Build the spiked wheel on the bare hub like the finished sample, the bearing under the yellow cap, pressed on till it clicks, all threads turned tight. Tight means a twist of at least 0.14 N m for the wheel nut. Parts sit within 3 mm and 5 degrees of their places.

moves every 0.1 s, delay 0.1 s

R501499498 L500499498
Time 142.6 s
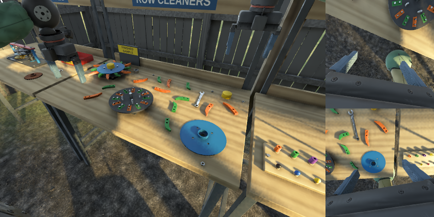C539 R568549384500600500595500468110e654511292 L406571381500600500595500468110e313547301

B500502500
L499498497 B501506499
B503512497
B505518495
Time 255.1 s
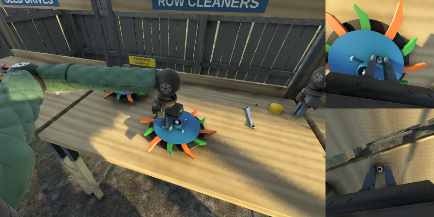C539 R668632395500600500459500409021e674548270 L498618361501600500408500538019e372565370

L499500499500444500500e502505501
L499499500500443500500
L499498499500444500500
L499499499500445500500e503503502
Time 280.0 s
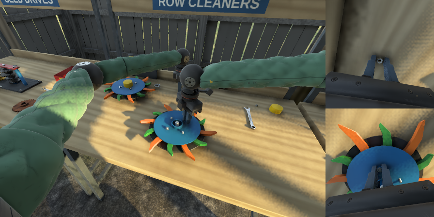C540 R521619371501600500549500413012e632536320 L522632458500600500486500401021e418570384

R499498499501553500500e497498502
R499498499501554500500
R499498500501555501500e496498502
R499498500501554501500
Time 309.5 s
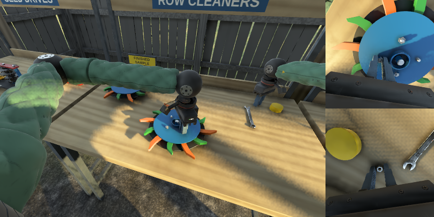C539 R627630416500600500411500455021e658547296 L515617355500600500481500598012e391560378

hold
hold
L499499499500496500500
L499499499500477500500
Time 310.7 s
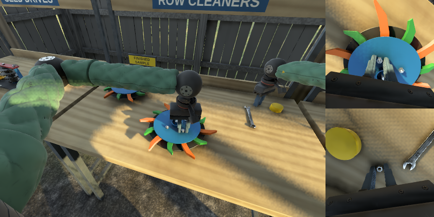C539 R627630416500600500411500455021e658547296 L515617355500600500400500505019e391562378

L499499499500444500500
L499499499500444500500e502504500
L499501499500445500500
L500499499500444500500e501503501
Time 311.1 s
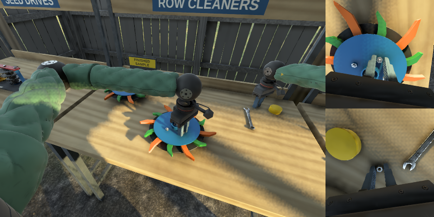C539 R627633416500600500411500455021e658548296 L515619355500600500437500422019e391566378

L500499499500445500500
L499498499500445500500
L499497499500445500500
L499499499500445500500e502506500
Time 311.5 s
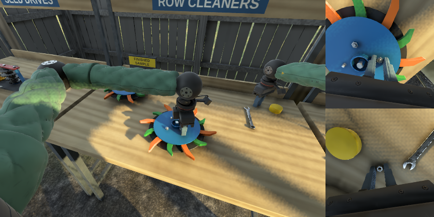C539 R627632416500600500411500455021e658547296 L515618355500600500516500401019e391566378

L499500499500445500500
L500499499500445499500e500503500
L500499499500444499500
L499498499500444500500
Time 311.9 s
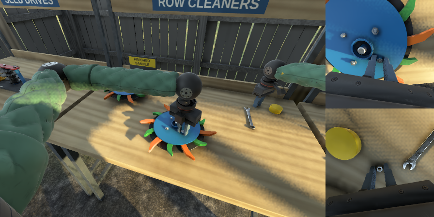C539 R627632416500600500411500455021e658548296 L515619355500600500577500436019e391567378

L499498499500445500500
L499498499500445500500e501505500
L500499499500448500500
L500499499500467500500
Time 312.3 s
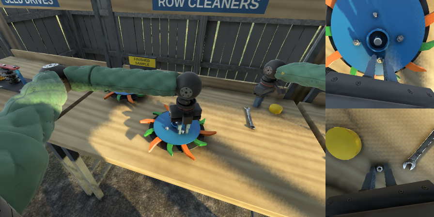C539 R627632416500600500411500455021e658547296 L515618355500600500597500524019e391569378

L500499499500488500500
L499499499
hold
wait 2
L500499499500500499481
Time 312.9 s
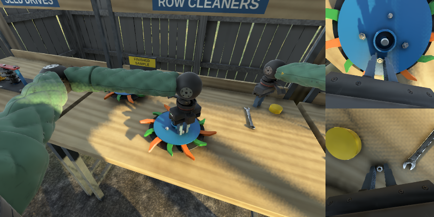C539 R627632416500600500411500455021e658547296 L515618355500600500591500542019e391570378

hold
L499499499500500500500
hold
L499499499500512500500
L499499499500534500500e501497501
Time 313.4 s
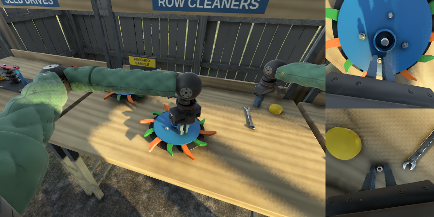C539 R627632416500600500411500455021e658547296 L515618355500600500591500542013e391570378

L499499499500549500500
L499499499500553500500
L499498500500554500500
L499498500501554500500e502499500
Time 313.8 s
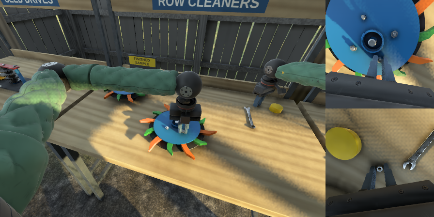C539 R627631417500600500411500455021e658547296 L515618355500600500600500490012e391568378

L500498500501554500500
L500498499500554500500
L500498499500554500500e503499501
L500498499500553500500
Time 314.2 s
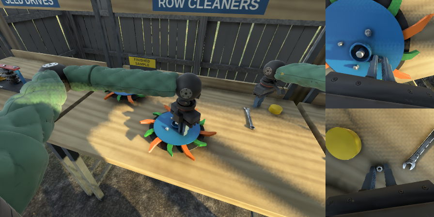C539 R627633416500600500411500455021e658548296 L515619355500600500553500415012e391568378

L500498499500554500500e501497501
L500498499501554500500
L500498499500555500500
L500498499500554500500e500499501
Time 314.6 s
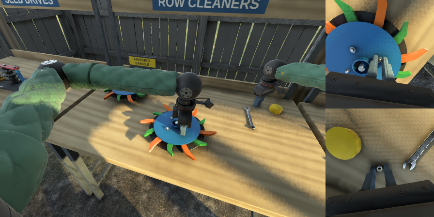C539 R627632416500600500411500455021e658547296 L515619355500600500474500403012e391566378

L500498499500554499500
L500498499500554500500
L500498499500554500500e500499501
L500498499500555499500
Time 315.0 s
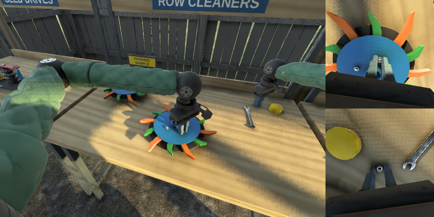C539 R627631416500600500411500455021e658547296 L515618355500600500412500452012e391564378

L500498499500554500500
L499498499500554500500e502500500
L499498499500554500500
L499498499500553499500
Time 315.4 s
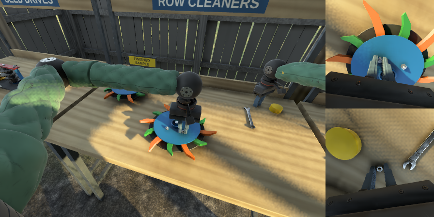C539 R627632416500600500411500455021e658547296 L515619355500600500405500532012e391564378

L499498499500555499500e501500500
L499498499500554500500
L499498499500545500500
L499498499500530500500
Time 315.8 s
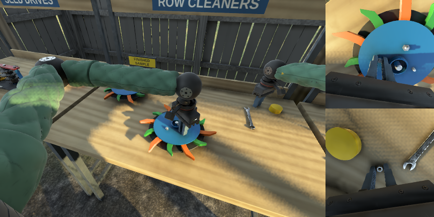C539 R627632416500600500411500455021e658547296 L515618355500600500457500590012e391562378

L499498499500517500510
L499498499501507500507
hold
hold
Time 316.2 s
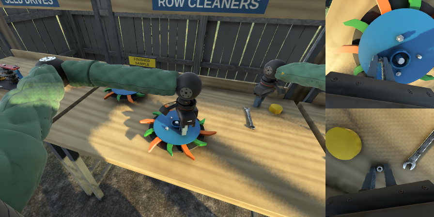C539 R627632416500600500411500455021e658547296 L515619355500600500486500599016e391563378

L499499499500487500500e502501500
Re494506507 L499499499499465500500
L500499499500450500500e502504501
L499500499500444500500
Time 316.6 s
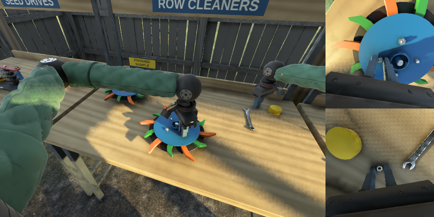C539 R627633417500600500411500455021e658548296 L515620355500600500464500593019e391564378

L500496500500445500500e501500501
L499500499500445500500e501504500
L500499499500444500500
L500498499500445500500
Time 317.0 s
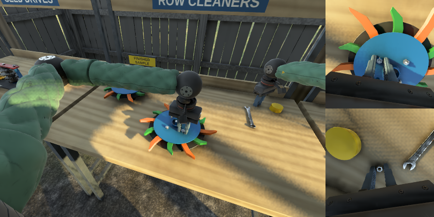C539 R627631416500600500411500455021e658547296 L515618355500600500406500535019e391563378

L499501498500444500500e502507500
L499498500500444500500
L499498499500443500500e501503501
L499500499500445500500
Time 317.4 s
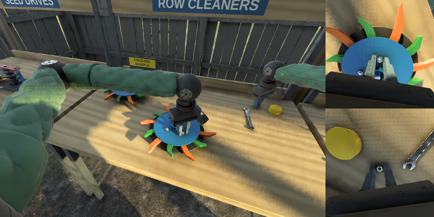C539 R627634416500600500411500455021e658548296 L515620355500600500407500464019e391566378

L500498499500444500500
L500497499500444500500e503504500
L499499499500444500500
L499499499500446500500e502505500
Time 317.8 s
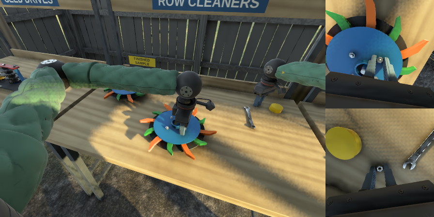C539 R627632416500600500411500455021e658547296 L515618355500600500475500403019e391566378

L499500499500446500500
L500498499500444500500e501504501
L500499499500445500500
L499499499500444500500
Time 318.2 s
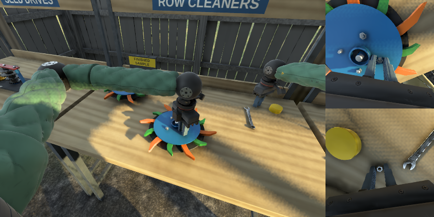C539 R627632416500600500411500455021e658548296 L515618355500600500545500410019e391567378

L499498499500445500500
L499499499500445500500e500503500
L500499499500445499500
L500498499500445499500
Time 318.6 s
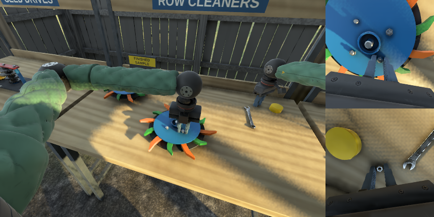C539 R627631416500600500411500455021e658547296 L515618355500600500599500484019e391568378

L499499499500457500500
L499499499500479500500
L500499499
hold
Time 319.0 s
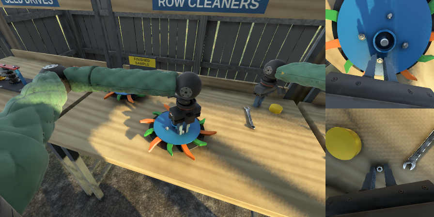C539 R627632416500600500411500455021e658547296 L515618355500600500591500542019e391570378

hold
L499499499500500500481
hold
hold
hold
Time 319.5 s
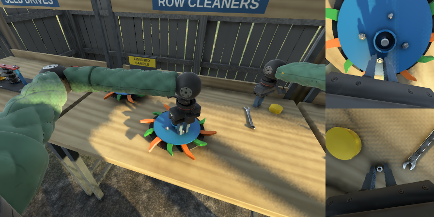C539 R627632416500600500411500455021e658547296 L515618355500600500590500543013e391570378

hold
hold
L499499499500512500500
L499499499500534500500e502499500
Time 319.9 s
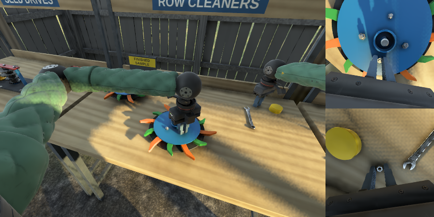C539 R627632416500600500411500455021e658547296 L515618355501600500591500541013e391570378

L499499499501549500500
L499499499501554500500
L499499499500555500500e502498501
L499499499500555501500
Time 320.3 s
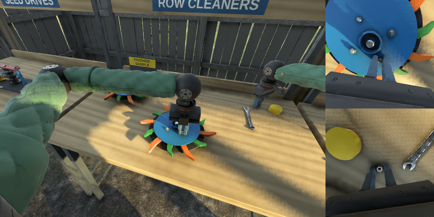C539 R627633416500600500411500455021e658548296 L515619355501600500595499470012e391570378

L499499499500553501500
L499498499500554500500e502499500
L499498499500554500500
L499498499501554500500
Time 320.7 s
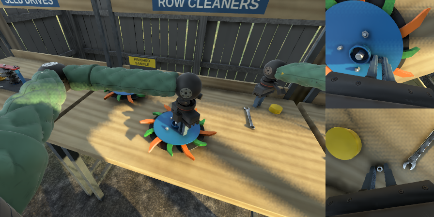C539 R627633416500600500411500455021e658548296 L515620355500600500545500410012e391568378

L499498499501554500500e502498501
L499498499500555500500
L499498499500555500500
L499498499500555500500e501497501
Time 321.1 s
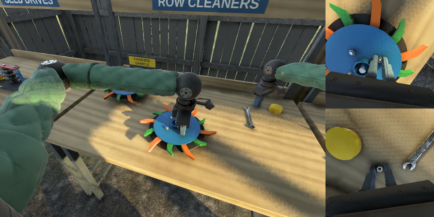C539 R627632416500600500411500455021e658547296 L515619355500600500465500406012e391566378

L499498499500555500500
L499498499501555500500
L499498499501555500500
L499498499500554500500e503499500
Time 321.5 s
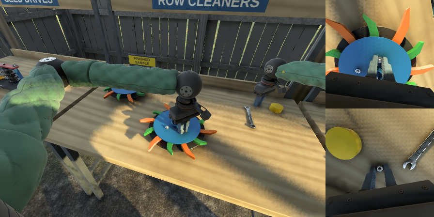C539 R627630416500600500411500455021e658547296 L515617355500600500412500452012e391563378

L499498499500554500500
R499498499 L499498499500554500500
L499498499500554500500e501498501
L499498499500555500500
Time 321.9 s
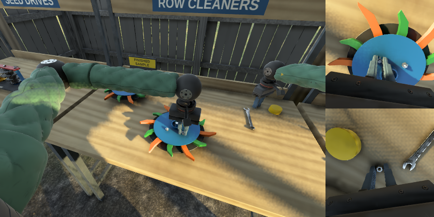C539 R627633416500600500411500455021e658548296 L515620355500600500405500531012e391565378

L500498499500554500500
L500498499500555500500e501499501
L500498499500545500500
L499498499500530500500
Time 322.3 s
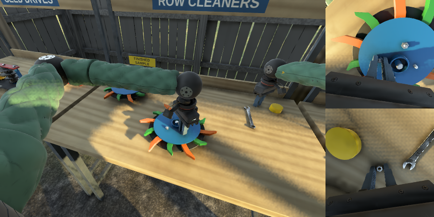C539 R627631416500600500411500455021e658547296 L515618355500600500466500594012e391562378

L499498499500516500510
L499498499500506500507
hold
hold
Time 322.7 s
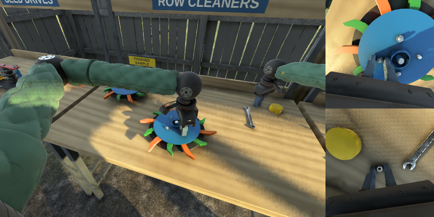C539 R627631416500600500411500455021e658547296 L515618355500600500486500599022e391561378

L500499499500487500500
L500499499500465500500
L500499499500450500500e501504500
Re494504508 L499499500501446500500
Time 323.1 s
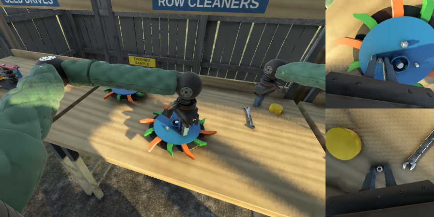C539 R627632416500600500411500455021e658547296 L515618355500600500454500589019e391562378

L499499499501445500500e500504501
L499500498500444500500
L500497500500445500500
L500498500500445500500e502505500
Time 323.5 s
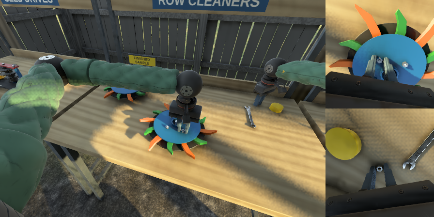C539 R627630417500600500411500455021e658546296 L515617355500600500403500525019e391562378

L499499499500444500500
L499499498500445500500e502504500
L499500498500445500500
L500498500500444500500e500504501
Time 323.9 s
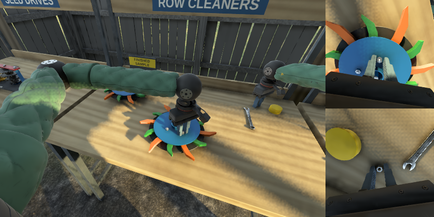C539 R627633416500600500411500455021e658548296 L515619355500600500416500446019e391566378

L500499499500444500500
L500498499500445500500
L500498499500444500500e501504500
L499499499500445500500
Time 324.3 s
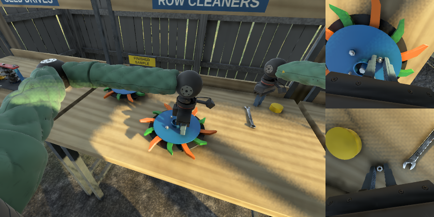C539 R627631416500600500411500455021e658546296 L515617355500600500485500401019e391565378

L499499499500445500500
L499500499500445500500e502507500
L499499500500445500500
L499498499500444500500
